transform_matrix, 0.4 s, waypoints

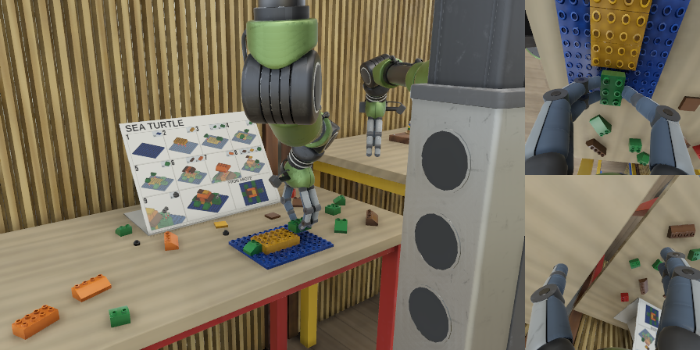R 589 -335 165, 0 0 -100, -80 60 0, 126, tips 0 -75 146, 12 74 147, -12 74 147. L 413 8 48, -4 -3 -100, 98 21 -5, 25, tips 0 20 144, 12 -22 146, -12 -22 146. Base. Camera -451 475 438, 88 -38 -27, -40 -92 -1
right matrix: -0.602 -0.798 -0.002 0.589 -0.798 0.602 0.000 -0.335 0.001 0.002 -1.000 0.165; gripper: 0.126; thumb: 0.000 -0.075 0.146; index: 0.012 0.074 0.147; middle: -0.012 0.074 0.147
left matrix: -0.210 0.977 -0.042 0.413 0.978 0.209 -0.027 0.008 -0.018 -0.047 -0.999 0.048; gripper: 0.025; thumb: 0.000 0.020 0.144; index: 0.012 -0.022 0.146; middle: -0.012 -0.022 0.146
base: 0.000 0.000 0.000

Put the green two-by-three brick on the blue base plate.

right matrix: -0.602 -0.798 -0.001 0.589 -0.798 0.602 0.000 -0.335 0.001 0.001 -1.000 0.165
left matrix: -0.209 0.977 -0.044 0.412 0.978 0.208 -0.029 0.011 -0.019 -0.049 -0.999 0.032; gripper: 0.010; thumb: 0.000 -0.011 0.129; index: 0.012 0.007 0.133; middle: -0.012 0.006 0.133
